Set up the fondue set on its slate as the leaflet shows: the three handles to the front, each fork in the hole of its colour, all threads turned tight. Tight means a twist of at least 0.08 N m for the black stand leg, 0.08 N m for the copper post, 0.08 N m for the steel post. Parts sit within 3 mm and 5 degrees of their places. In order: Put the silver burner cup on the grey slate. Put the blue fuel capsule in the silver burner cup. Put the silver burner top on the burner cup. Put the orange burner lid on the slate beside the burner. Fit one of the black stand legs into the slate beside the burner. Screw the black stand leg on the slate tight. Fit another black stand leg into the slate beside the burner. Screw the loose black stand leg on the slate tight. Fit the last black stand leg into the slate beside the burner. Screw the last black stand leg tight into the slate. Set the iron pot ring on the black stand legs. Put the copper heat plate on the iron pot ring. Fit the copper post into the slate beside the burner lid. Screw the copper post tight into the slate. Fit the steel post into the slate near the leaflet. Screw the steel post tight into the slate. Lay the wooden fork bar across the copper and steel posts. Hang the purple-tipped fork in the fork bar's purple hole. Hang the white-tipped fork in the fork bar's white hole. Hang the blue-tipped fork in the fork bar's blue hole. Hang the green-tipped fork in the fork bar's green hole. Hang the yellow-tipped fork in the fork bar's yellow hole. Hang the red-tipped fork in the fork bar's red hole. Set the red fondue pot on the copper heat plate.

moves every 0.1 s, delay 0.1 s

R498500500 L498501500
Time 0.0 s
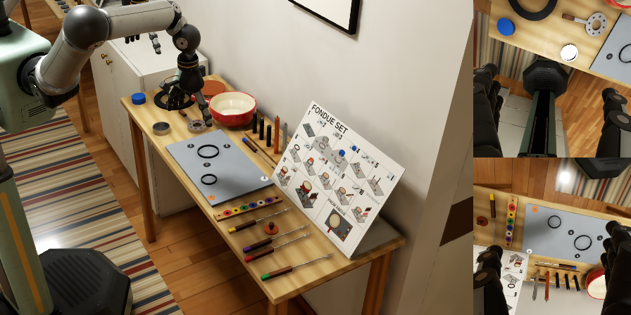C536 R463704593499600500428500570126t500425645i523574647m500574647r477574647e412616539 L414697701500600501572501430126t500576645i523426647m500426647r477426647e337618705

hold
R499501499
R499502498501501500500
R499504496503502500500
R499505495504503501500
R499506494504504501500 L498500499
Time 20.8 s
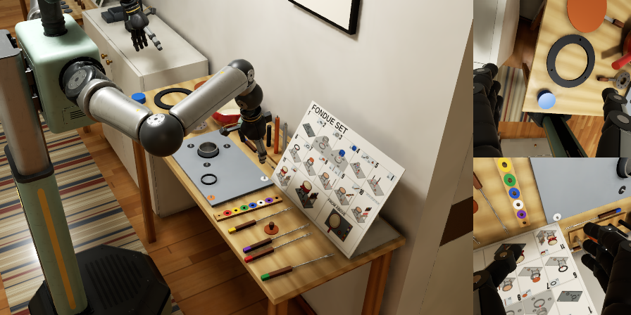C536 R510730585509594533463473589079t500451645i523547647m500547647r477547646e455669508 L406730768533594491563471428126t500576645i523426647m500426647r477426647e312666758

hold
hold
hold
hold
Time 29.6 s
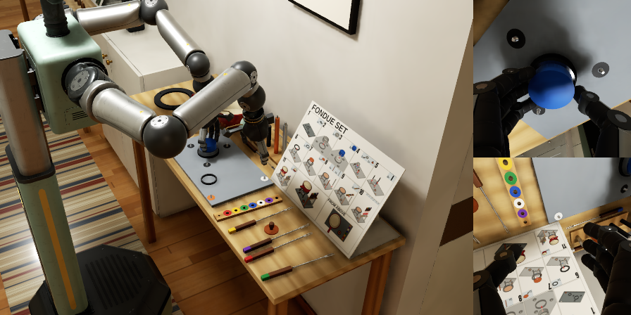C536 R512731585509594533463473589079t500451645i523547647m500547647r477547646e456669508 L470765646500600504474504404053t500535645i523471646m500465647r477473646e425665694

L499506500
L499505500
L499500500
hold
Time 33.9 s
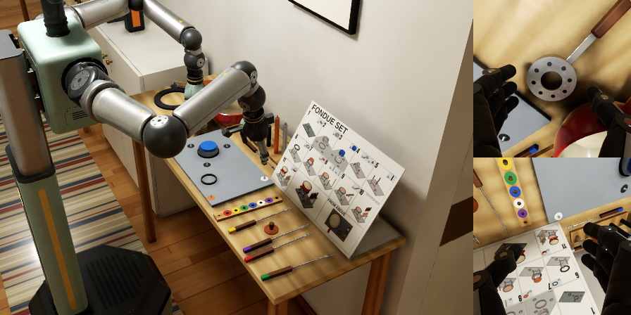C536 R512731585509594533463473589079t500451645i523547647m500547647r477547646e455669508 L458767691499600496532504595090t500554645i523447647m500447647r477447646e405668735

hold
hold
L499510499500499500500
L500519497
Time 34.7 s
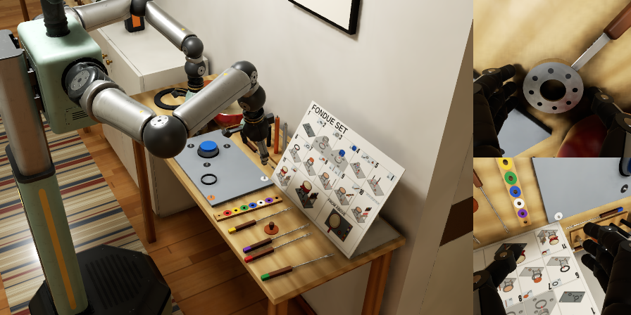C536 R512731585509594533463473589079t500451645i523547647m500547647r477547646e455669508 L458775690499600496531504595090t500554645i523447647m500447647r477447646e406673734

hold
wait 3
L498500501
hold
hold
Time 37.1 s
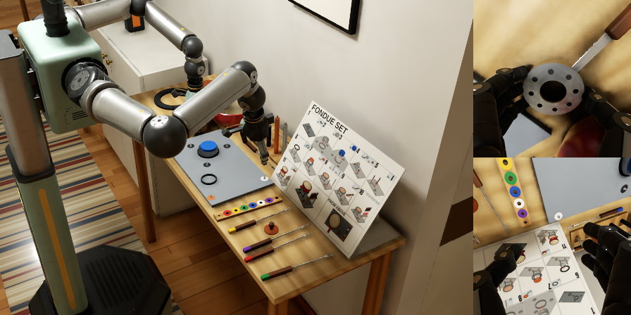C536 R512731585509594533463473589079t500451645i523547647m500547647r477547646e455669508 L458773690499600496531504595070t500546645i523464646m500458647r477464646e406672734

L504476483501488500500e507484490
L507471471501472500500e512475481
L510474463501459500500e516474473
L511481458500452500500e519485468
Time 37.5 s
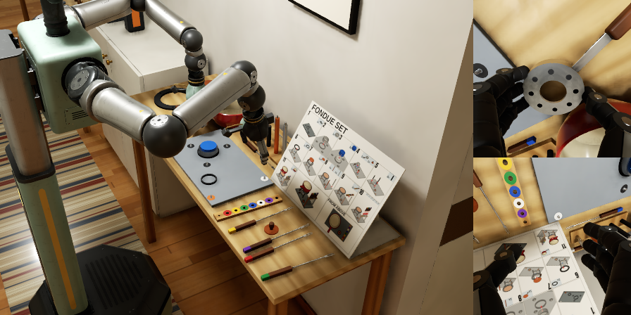C536 R512731585509594533463473589079t500451645i523547647m500547647r477547646e455669508 L459765685500600497517503599070t500546645i523464646m500458647r477464646e409665730

L512488455500450500500e519490466
L512496453499448500500e520496462
L512501452499450500500e520500458
L512504453499456499500e518507460
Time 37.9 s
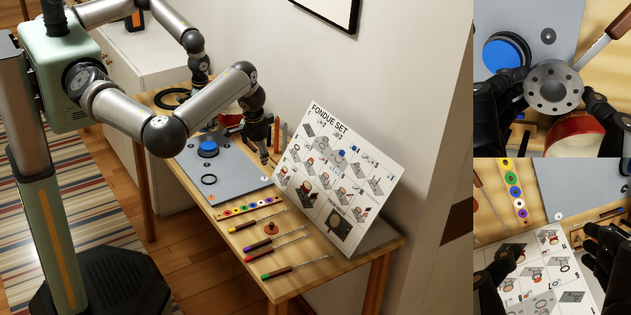C536 R512731585509594533463473589079t500451645i523547647m500547647r477547646e455669508 L466757663502600498440503580070t500546645i523464646m500458647r477464646e417661715

L510508461500467499500
L505513474500483499500
L502511487
L500506497499499500500
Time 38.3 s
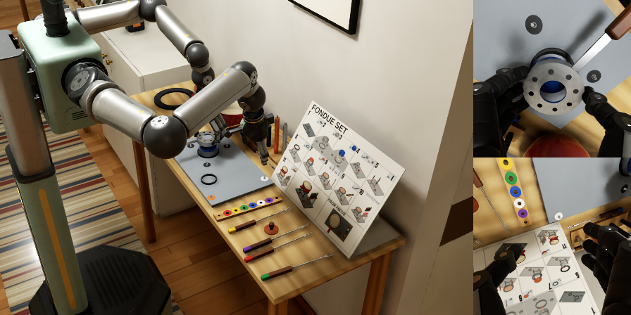C536 R512731585509594533463473589079t500451645i523547647m500547647r477547646e456669508 L471761646503600499410503543070t500546645i523464646m500458647r477464646e424666701

L498501500499500500500
L498500501
hold
L499502500
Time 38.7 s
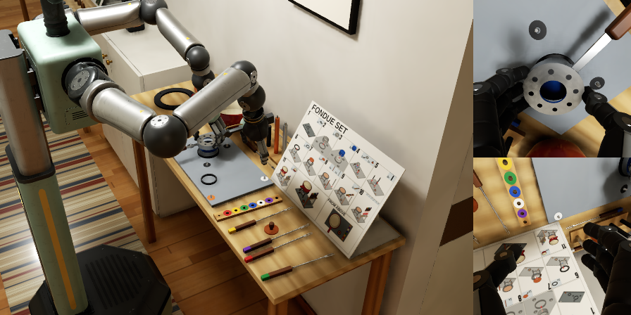C536 R512731585509594533463473589079t500451645i523547647m500547647r477547646e456669508 L471762645503600498409504542070t500546645i523464646m500458647r477464646e424667700

L499504501
L498505502
L498506502
L498506501499501499500
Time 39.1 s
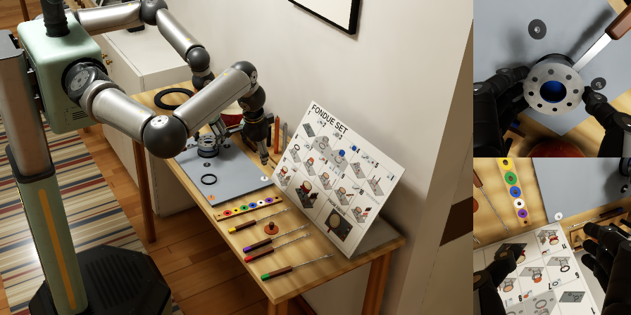C536 R512731585509594533463473589079t500451645i523547647m500547647r477547646e455669508 L471763646503600498409504542070t500546645i523464646m500458647r477464646e424667700

L498506500
L499506501
L499506501
L498506500
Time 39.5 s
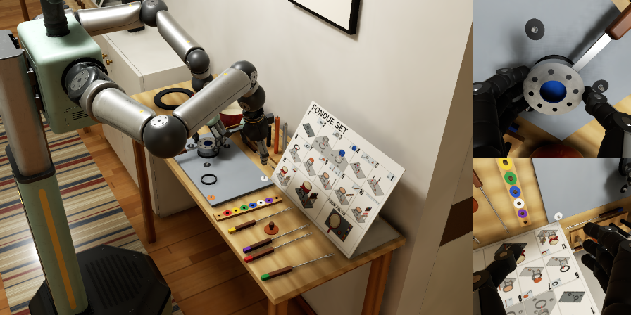C536 R512731585509594533463473589079t500451645i523547647m500547647r477547646e456669508 L471766646504600497410505543070t500546645i523464646m500458647r477464646e424669701

L498506500
hold
L498500500
hold
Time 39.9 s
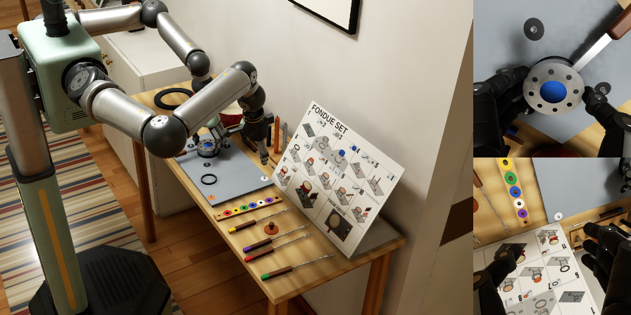C536 R512731585509594533463473589079t500451645i523547647m500547647r477547646e456669508 L471768646504600497410505543070t500546645i523464646m500458646r477464646e424670701

hold
L499500501
hold
hold
R501508491t500502500i500498500m500498500r500498500 Lt500482498i500509499m500512499r500509499
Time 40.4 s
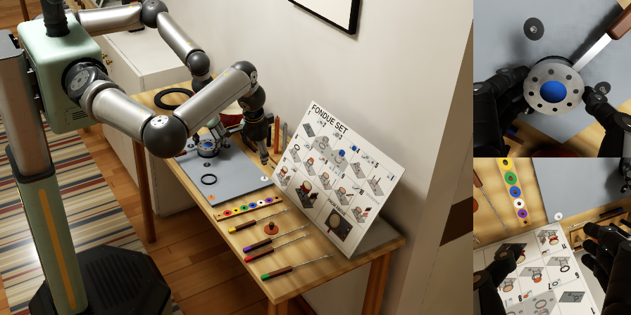C536 R512731585509594533463473589079t500451645i523547647m500547647r477547646e456669508 L471767646504600497410505543070t500546645i523464646m500458647r477464646e424670701

R504517481t500505500i500495500m500495500r500494500 Lt500494500i500503500m500504500r500503500
R506525471t500509500i500491500m500492500r500491500 Lt500501500i500499500m500499500r500499500
R508530466499502501500t500511500i500489500m500489500r500489500
R508533464493508504500t500510500i500488500m500488500r500488500 Li500499500m500499500r500499500
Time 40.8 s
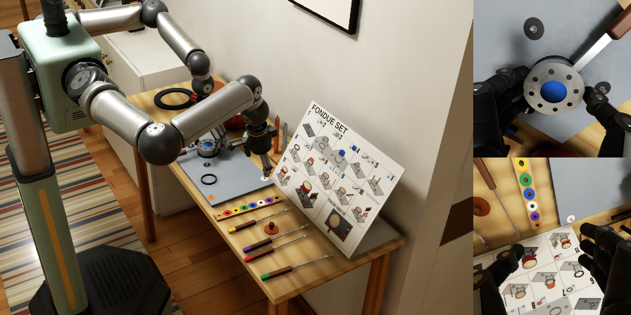C536 R514737578509594533463472589071t500454645i523543647m500543647r477542646e453673506 L471767646504600497410505543072t500547645i523463647m500458647r477463647e424670701

R509534463487515507500t500510500i500488500m500488500r500488500 Lt500501500i500499500m500499500r500499500
R510532466484518508500t500511500i500488500m500488500r500488500 Lt500503500i500497500m500497500r500497500
R509532466483519508500t500512500i500495500m500490500r500495500 L499499501t500507500i500490500m500493500r500490500
R507528470486516506500t500507500i500495500m500495500r500495500 L499493500t500509500i500486500m500491500r500486500
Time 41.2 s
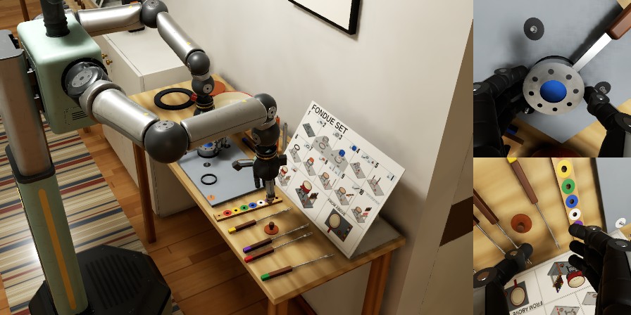C536 R519753559503599513486488598043t500467645i523528647m500528647r477527646e456672508 L471767646504600497410505543077t500549645i523461647m500455647r477461647e424670701

R506525475490512503500t500505500i500496500m500496500r500497500e513494513 L498487501t500506500m500494500
R503521485494506501500t500501500i500498500m500499500r500499500 L495484506t500502500
R501517493t500507498i500496499m500496499r500497499 L492483513t500499500e494480511
R498510498t500503500i500499500m500499500r500499500 L485485528e488475524
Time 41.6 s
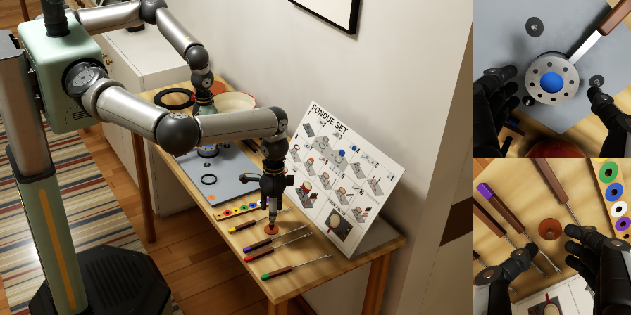C536 R522763550500600500501500600033t500473645i523524647m500524647r477524646e462671514 L470763647504600497410505543090t500555645i523449647m500448647r477449647e423667702

Rt500505499i500497500m500497500r500498500 L479487542500500499500t500499500e481480539
Rt500499501i500500501m500501501r500500501 L475488550499500498500e474486549
Rm500501500 L473487555499500497500e467487553
R499500501t500499501i500501500m500501500 L472487555499500496500e461488552
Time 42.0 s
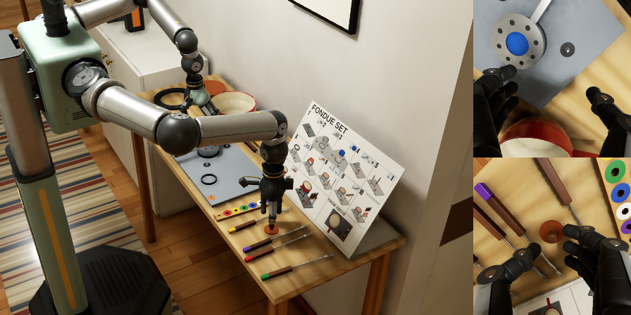C536 R522765550500600500501500600028t500476644i523522647m500522647r477523646e462671514 L461756666507600497410507543088t500554645i523448647m500448647r477448647e415659719

L472487555499500496500e456489549
L472487554500500496500e452491546
L472487554500500496500e448492542
L472487555499500496500e443495539
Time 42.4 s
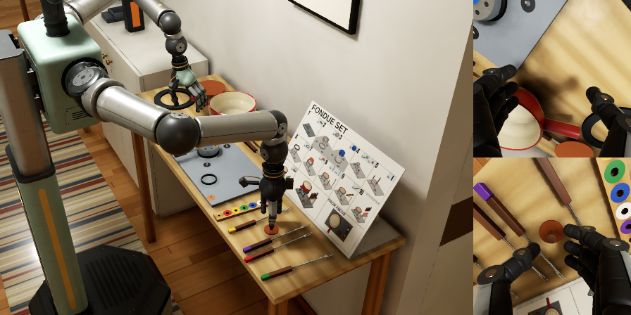C536 R522765550500600500501500600030t500476645i523523647m500523647r477523647e462671514 L449750689513599496411514543088t500554645i523448647m500448647r477448647e395655741

L472487555499500496500e440498534
L471487556499500496500e435500530
L471488555499500496500e436503523
L472488554500499496500
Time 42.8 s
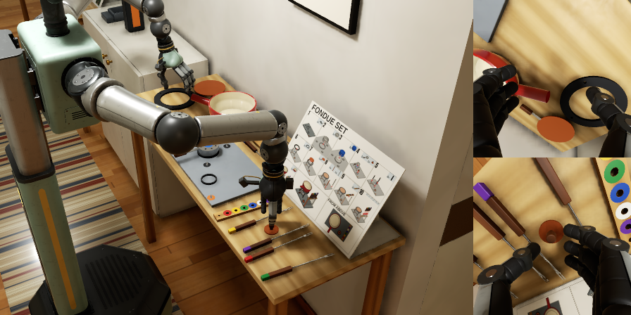C536 R522765550500600500501500600030t500476645i523523647m500523647r477523647e462671514 L437744713520598493412521542088t500554645i523448647m500448647r477448647e368654756

L473487555500499496500
L472487555499500496500
L471487555499500496500
L471487555499500496500
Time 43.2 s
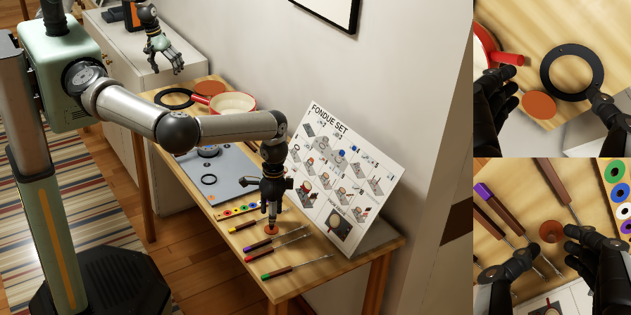C536 R522765550500600500501500600030t500476645i523523647m500523647r477523647e462671514 L426738736527596492413527542088t500554645i523448647m500448647r477448647e340659762

L472488554500500496500
L474488552500500497500
L475488548500500498500
L479491539
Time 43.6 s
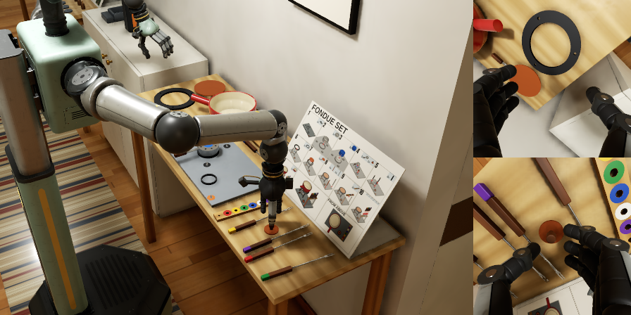C536 R521765550500600500501500600030t500476645i523523647m500523647r477523647e462671514 L414732759532594491415533541088t500554645i523448647m500448647r477448647e319666761

L485494527
L492497515
hold
hold
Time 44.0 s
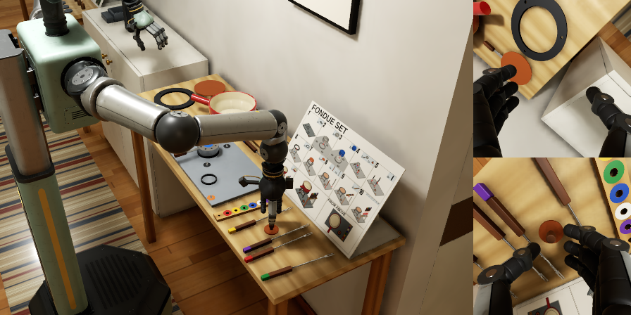C536 R522765550500600500501500600030t500476645i523523647m500523647r477523647e462671515 L409729769533594491415533541088t500554645i523448647m500448647r477448647e314669759

L499500499500499500500
hold
hold
hold
hold
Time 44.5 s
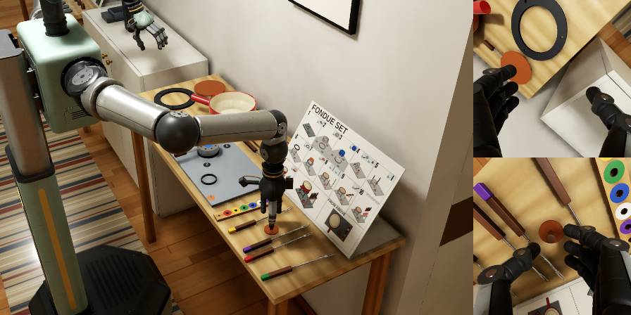C536 R522765550500600500501500600030t500476645i523523647m500523647r477523647e462671515 L409729769533594491415533541088t500554645i523448647m500448647r477448647e314669759

L500501499
hold
hold
L499501499
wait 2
R500510499
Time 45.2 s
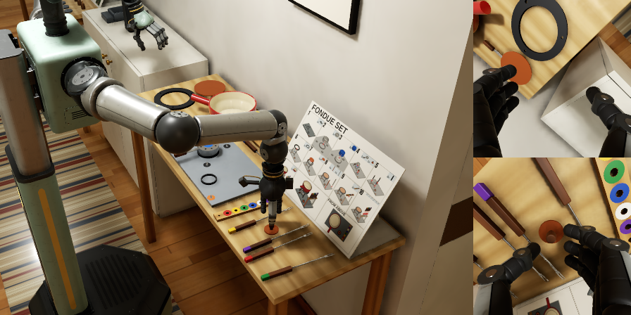C536 R522765550500600500501500600030t500476645i523523647m500523647r477523647e462671515 L409729769532594491415533541088t500554645i523448647m500448647r477448647e315668759

R501519499
R501521499
R500516499
R499509499
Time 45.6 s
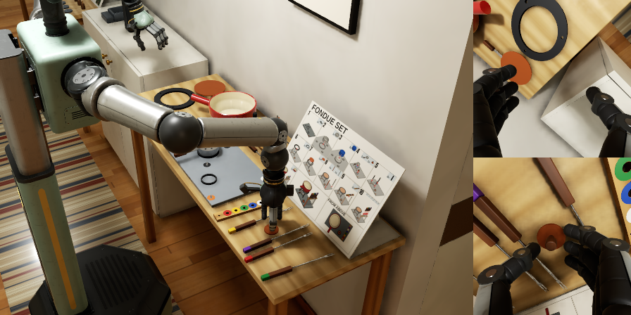C536 R522772550499600500501500600030t500476645i523523647m500523647r477523647e464672516 L409729769532594491415533541088t500554645i523448647m500448647r477448647e315668759

R499503500501500499500
hold
hold
Rt500502500i500498500m500498500r500498500
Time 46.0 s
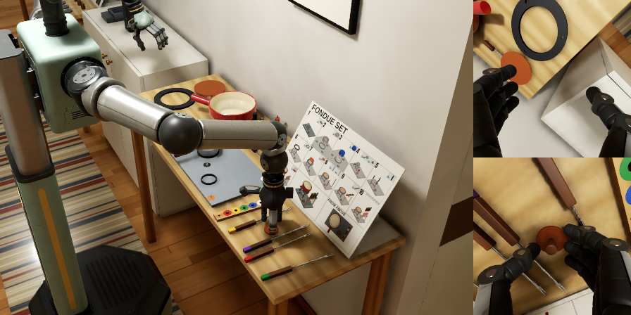C536 R522774550500600500501500600030t500476645i523523647m500523647r477523647e464673516 L409729769533594491415533541088t500554645i523448647m500448647r477448647e315668759

Rt500506500i500495500m500495500r500494500
Ri500495500
Rt500506500i500495500m500495500r500494500
Rt500506500i500495500m500495500r500494500
Rt500506500i500495500m500495500r500494500
